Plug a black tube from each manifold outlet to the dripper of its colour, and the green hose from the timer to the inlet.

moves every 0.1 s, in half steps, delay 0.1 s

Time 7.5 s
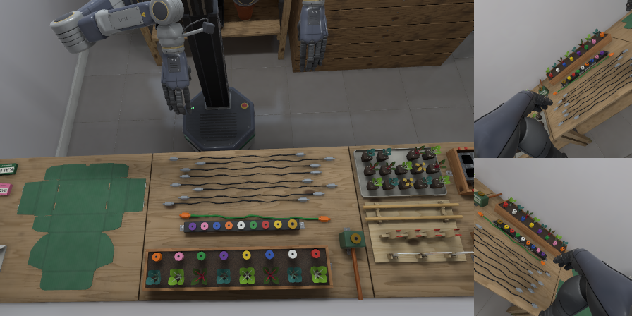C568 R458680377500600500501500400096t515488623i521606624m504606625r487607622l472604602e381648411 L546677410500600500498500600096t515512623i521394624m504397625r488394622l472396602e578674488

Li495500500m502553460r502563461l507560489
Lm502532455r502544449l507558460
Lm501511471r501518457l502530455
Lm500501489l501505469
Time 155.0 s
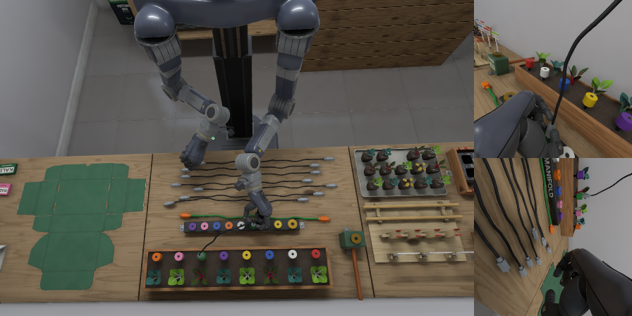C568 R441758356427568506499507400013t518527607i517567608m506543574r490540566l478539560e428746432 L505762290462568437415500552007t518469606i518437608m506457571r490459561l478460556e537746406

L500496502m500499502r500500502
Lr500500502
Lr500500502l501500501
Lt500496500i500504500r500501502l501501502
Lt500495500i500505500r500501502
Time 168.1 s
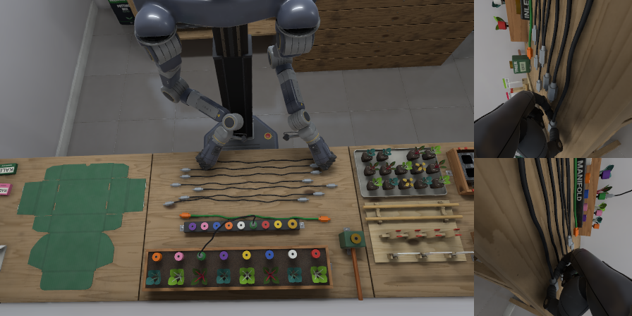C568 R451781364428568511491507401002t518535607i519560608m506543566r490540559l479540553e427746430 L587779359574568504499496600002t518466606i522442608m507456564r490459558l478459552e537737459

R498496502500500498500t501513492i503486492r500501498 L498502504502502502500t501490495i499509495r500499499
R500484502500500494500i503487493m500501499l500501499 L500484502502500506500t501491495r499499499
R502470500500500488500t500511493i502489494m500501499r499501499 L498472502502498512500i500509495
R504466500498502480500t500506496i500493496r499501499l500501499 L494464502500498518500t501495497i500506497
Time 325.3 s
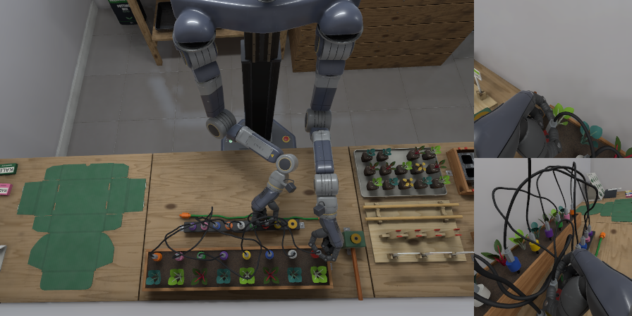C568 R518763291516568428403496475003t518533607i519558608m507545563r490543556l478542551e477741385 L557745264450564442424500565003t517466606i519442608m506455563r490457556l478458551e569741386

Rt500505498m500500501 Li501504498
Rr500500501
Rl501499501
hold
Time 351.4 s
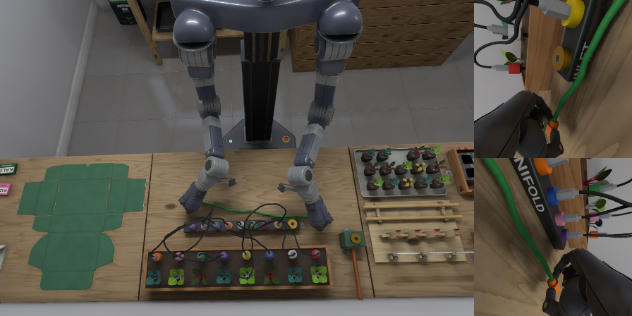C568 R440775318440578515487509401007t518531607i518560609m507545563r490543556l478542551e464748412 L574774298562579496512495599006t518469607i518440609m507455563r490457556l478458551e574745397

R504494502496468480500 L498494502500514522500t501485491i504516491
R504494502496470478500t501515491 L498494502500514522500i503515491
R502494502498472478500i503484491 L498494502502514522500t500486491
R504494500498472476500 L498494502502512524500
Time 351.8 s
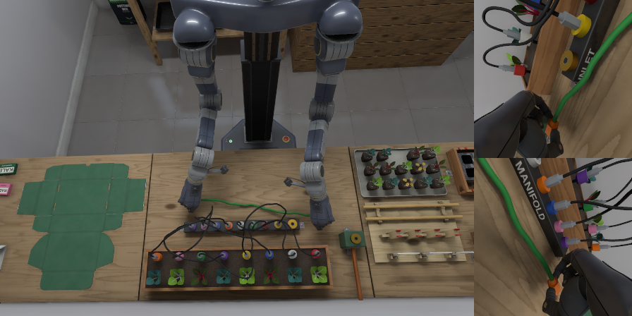C568 R441774317451587500511506401007t518531607i518560609m507545563r490543556l478542551e465748417 L573773298548587490524498597006t518469607i520440609m507455563r490457556l478458551e575746401

R506494500498474474500 L498492500504512526500t501487492
R506492500500476472500t501514492 L496492500504512528500
R508490502504480468500 L496490500506508530500
R512490502506486466500 L494490502510506532500t504487493e516494482
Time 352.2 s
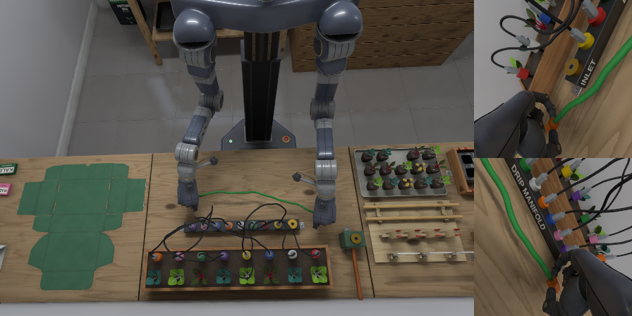C568 R443773317470595493531502405006t518531607i522560609m507545563r490543556l478542551e465748414 L571772297529595489532501595005t515468606i524440609m507455563r490457556l478458551e576746400

R520488500508496466500 L494488502510502534500
R528486500510504464500i499485491 L496484502510496534500
R536484502508510466500t502513492 L498480504510490534500t505488493
R544484505506516468500 L500476504508486532500t505489493
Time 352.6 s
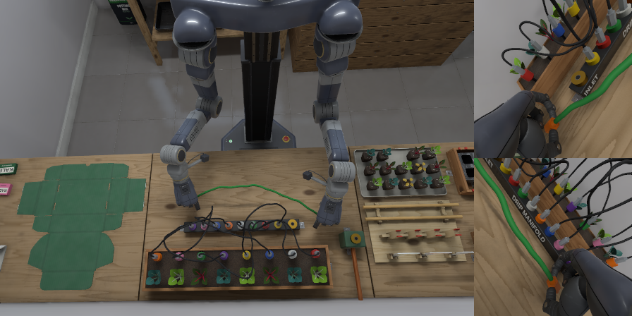C568 R448771317493600497534500406006t518532607i522560609m507545563r490543556l478542551e464747409 L569770298507600495533502595005t516467606i524440609m507455563r490457556l478458551e579745397

R552482507506520470500t502513493 L502474506508484530500i497514492
R558482507506524472500 L502472506506480528500
R562484505504528474500 L506472506504478526500t504489494
R564484505502530476500t504512493 L510474506504478524500
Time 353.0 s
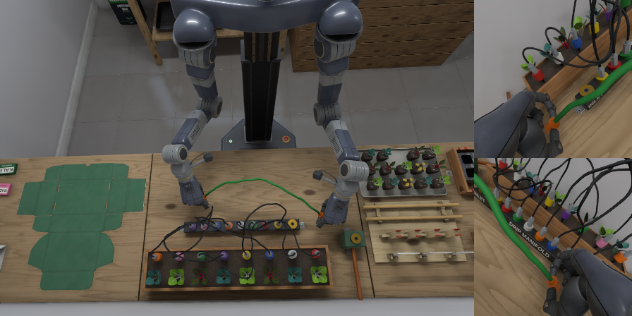C568 R460768318516599502519498402006t517532607i524560609m507545563r490543556l478542551e464747410 L569764298484599500520503598005t517468607i525440609m507455563r490457556l478458551e579744395

R566484507500530480500 L514474506504480520500
R568486507498530480500 L516476504502480520500
R570486505498532480500 L520476504502482520500
R572486503496532482500 L524478504502484518500t504489494
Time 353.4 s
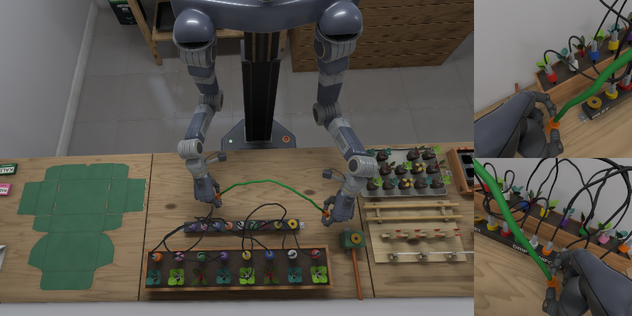C568 R477764318533594495493498400006t519532607i524560609m507545563r490543556l478542551e466747419 L571758299466594497502503600005t518468607i525440609m507455563r490457556l478458551e579744396

R572488503496534484500 L526478504500484516500
R572490503496534486500t503512493 L530480504498484516500
R572490505494534486500 L530480504498486516500
R572488503494534486500 L532480504498488514500
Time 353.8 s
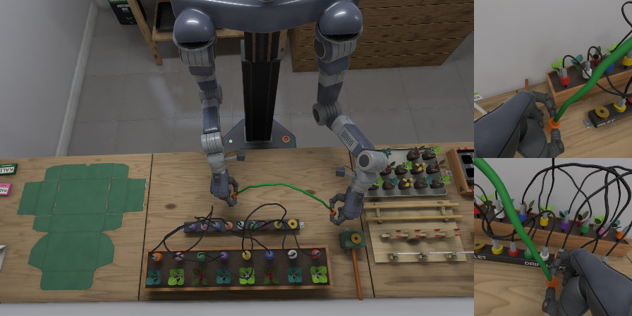C568 R493762318541590483468497405006t519531607i524560609m507545563r490543556l478542551e464747423 L577754300454589492489503599005t520468607i525440609m507455563r490457556l478458551e580744396

R572488501494536486500 L532480502498488514500
R572490499494536486500 L532482500498486514500
R572490497492536488500 L532482498498486514500
R572488495492536488500 L532480496498484514500
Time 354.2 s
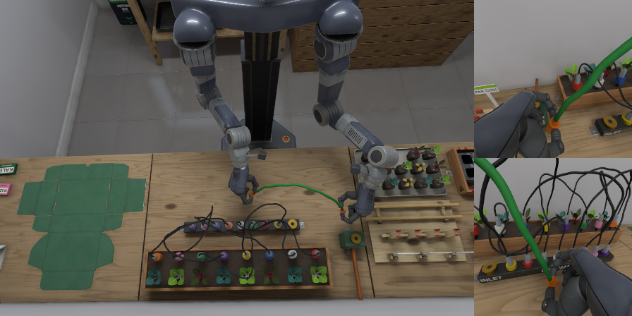C568 R510759318543584468444497417006t520531607i524560609m507545563r490543556l478542551e463747416 L584749300446583486479503598005t520468607i525440609m507455563r490457556l478458551e581744396

R570488491492534488500e511496414 L530480492496480512500
R566488485492534490500e521490404 L526482488494476512500
R560488479492536490500 L524482482494472512500
R564488477492536490500t503512493 L522480478494470510500
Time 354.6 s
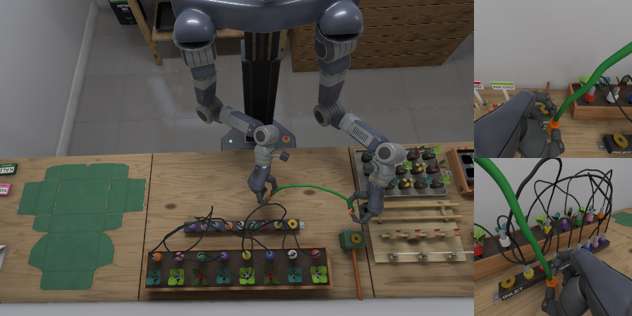C568 R523757315540579454426497432006t520531607i524560609m507545563r490543556l478542551e465747402 L590746297441577476466503594005t520468607i525440609m507455563r490457556l478458551e581744396

R558488471492534492500 L516482474494466508500
R550488467492530494500 L512484470494464508500
R542492465494528496500 L508488466494464506500
R538496460494526496500 L504492464494464506500
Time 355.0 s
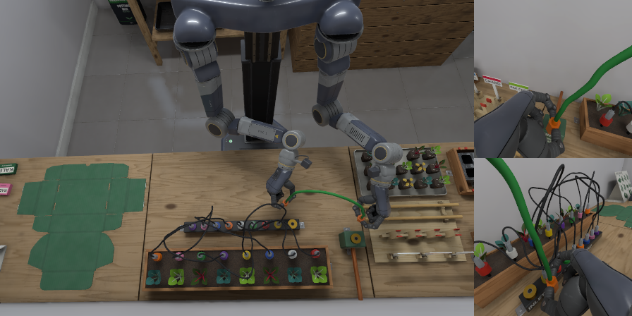C568 R537755306529573439410498456006t521531607i524560609m507545563r490543556l478542551e481738381 L595741289445571456441504581005t520468607i525440609m507455563r490457556l478458551e578745396

R531508454492524496500 L498506462496466506500
R523524448494522496500 L494522460496468504500
R511534454496516498500 L490534466496476504500
R498534466498508500500 L486538476496488502500
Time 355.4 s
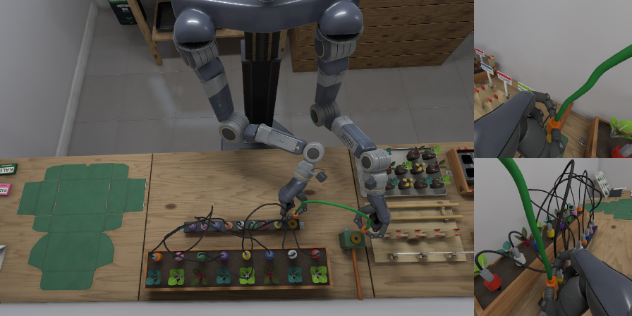C568 R543758295519570431404499473006t521531607i524560609m507545563r490543556l478542551e493730374 L595744280454567441423504564005t520468607i525440609m507455563r490457556l478458551e576745396

R490526482t498513493i497486492 L490528488498494500500
hold
R496502502
Ri492489494
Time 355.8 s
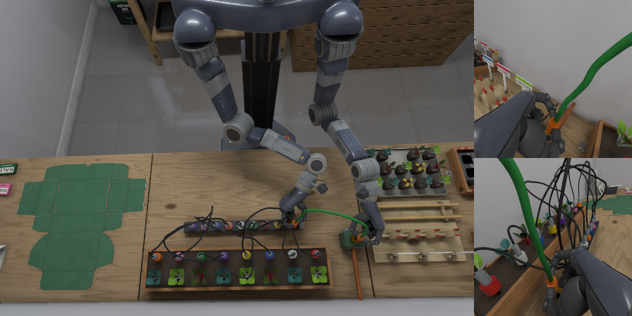C568 R542762291517569430403499475005t517532607i529558608m507545563r490543556l478542551e494729374 L594749277456566439421504561005t520468607i525440609m507455563r490457556l478458551e575745396

L498498502
hold
Rt502511494i501486492
R496498502i503487493 L494496502
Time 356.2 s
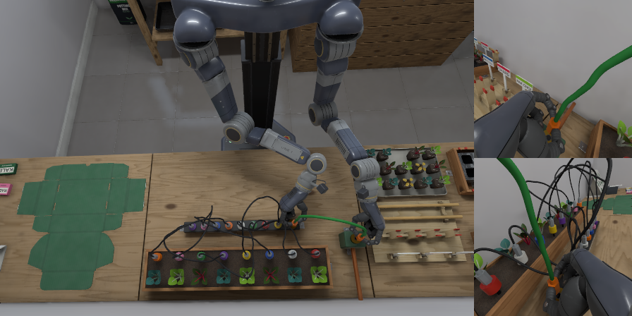C568 R543762291517569430403499475006t518532608i518561610m507545563r490543556l478542551e494729374 L594749277456566439421504561005t520468607i525440609m507455563r490457556l478458551e575745396

Rt500510494
R496498502t500509495i501488494
hold
Rt501510495
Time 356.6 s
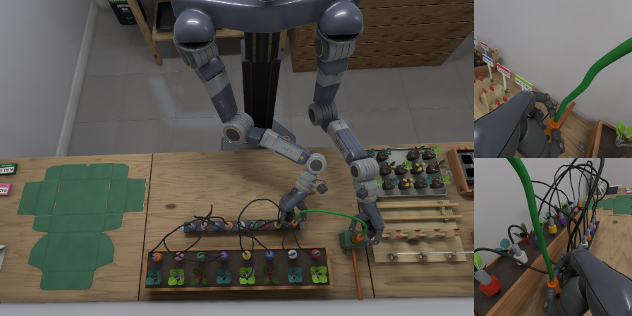C568 R542762291517569430403499475007t518531608i518560609m507545563r490543556l478542551e494729374 L594749277456566439421504561005t520468607i525440609m507455563r490457556l478458551e575745396

hold
hold
hold
hold
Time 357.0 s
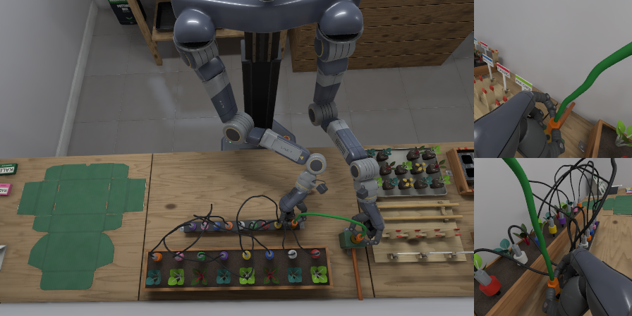C568 R542762291517569430403498475007t518531608i518560609m507545563r490543556l478542551e494729374 L594749277456566439421504561005t520468607i525440609m507455563r490457556l478458551e575745396

hold
hold
hold
R498498502500502498500
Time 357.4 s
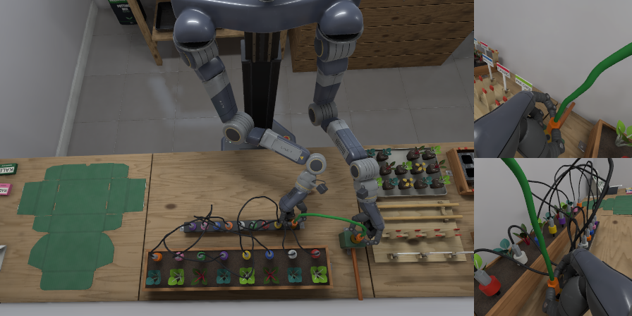C568 R542762291517569430403498475007t518531608i518560609m507545563r490543556l478542551e494729374 L594749277456566439421504561005t520468607i525440609m507455563r490457556l478458551e575745396

hold
R498502504500500504500 L500504502504500504500
R498508508500500510500 L502514504508500512500
R498510506500500510500 L502518506508500512500
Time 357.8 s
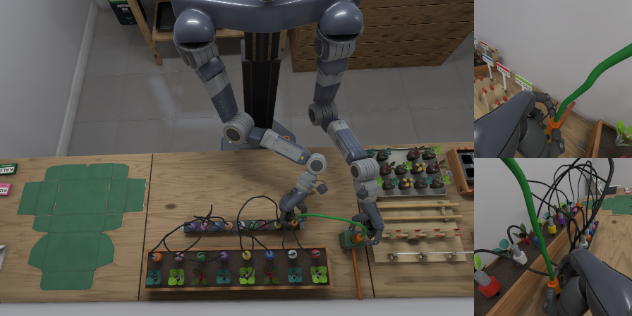C568 R542763292515570430403497475007t518531608i518560609m507545563r490543556l478542551e495728374 L594750277455566440421500561005t520468607i525440609m507455563r490457556l478458551e575745395

R498510504 L502516504
R498508502 L500508502502500502500
R498508502 L498506502
R498508502 L498508502
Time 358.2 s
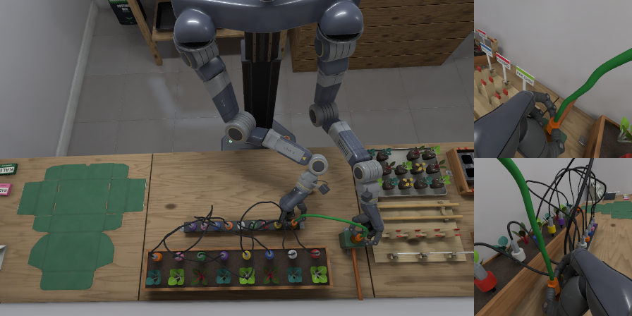C568 R542765292513570430403493475007t518531608i518560609m507545563r490543556l478542551e496728374 L594753277451566442421494561005t520468607i525440609m507455563r490457556l478458551e576744395

R498508502 L498510502
R498506502
hold
R498502502500500500500 L498502502
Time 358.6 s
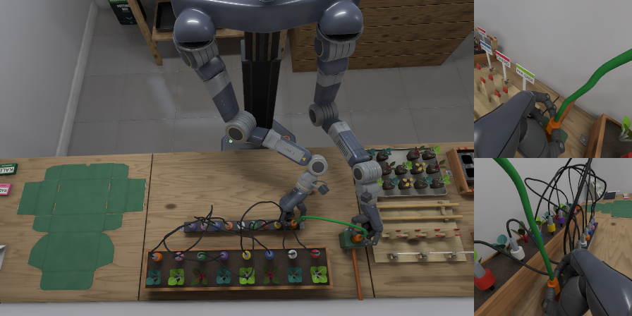C568 R542766292513570430403493475007t518531608i518560609m507545563r490543556l478542551e496728374 L594754277451565442421495561005t520468607i525440609m507455563r490457556l478458551e576745395

hold
hold
hold
hold
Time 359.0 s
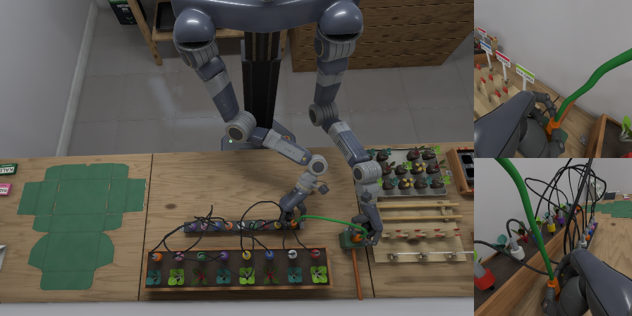C568 R542766292513570430403493475007t518531608i518560609m507545563r490543556l478542551e496728374 L594755277451566442421495561005t520468607i525440609m507455563r490457556l478458551e576745395

hold
hold
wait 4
Rt501518490i504482489m500500501r500500501l500500501 Lt503482489i498520486m500500501r500500501l501500501
Rt502526484i506475482 L496502502t504475483i499525480
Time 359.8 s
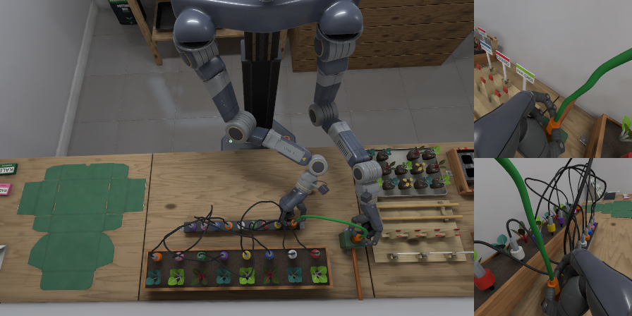C568 R542766292513570430403493475007t518531608i518560609m507545563r490543556l478542551e496728374 L594754277451566442421495561006t520468607i523440609m507455563r490457556l478458551e576745395

Rt503528481i507473479 L496502504
R498504504 Li505525482r499500499
Rm500500499r499500499l501500499 Lm500500499l500500499
R498504504 L488502506
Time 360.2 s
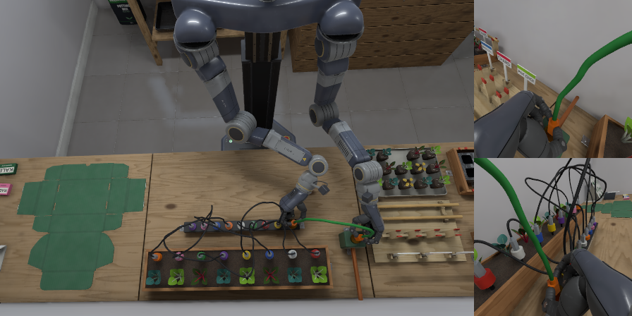C568 R542767292512570430403493475006t518531607i518560609m507545564r490543557l478542552e496728374 L595755277452566442420495560005t524468607i518439609m507455563r490457556l478458551e576745395

R498508504 L488506504
R498512504 L490512504
R498516504 L494516504t498476484r500499500
R498520504 L494520504
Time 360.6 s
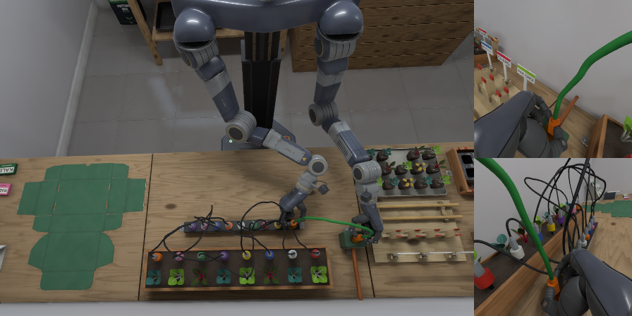C568 R542767292512570429403493476006t520531608i518560609m507545563r489543556l478542551e496728374 L595755277452565441420496560005t525468606i518439609m507455563r489457556l478458551e575745396

L490518504
hold
hold
hold
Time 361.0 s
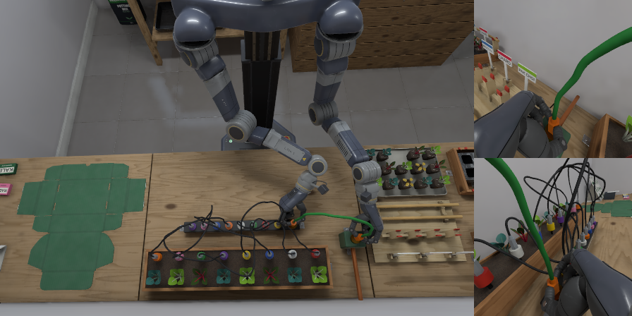C568 R542768292512570429403492476006t520531608i518560609m507545563r489543556l478542551e497728374 L595756278452565441420496560005t525467606i518439609m507455563r490457556l478458551e575745396

hold
hold
Lt497476485i507526481
hold
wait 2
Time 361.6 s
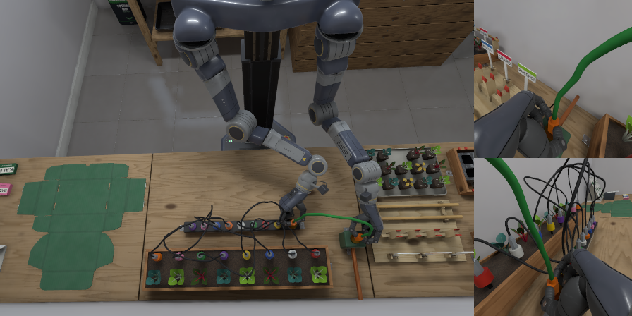C568 R542768292512570429403492476006t520531608i518560609m507545563r489543556l478542551e497728374 L595756278452565441420496560005t524467606i518439609m507455563r490457556l478458551e575745396

hold
Lt496477485i506526480
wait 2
R498508502t501526482i506474481 L486514502504502494500
R498502502t500517490i504484489m500499504r501498502l501499503 L484514500506502488500
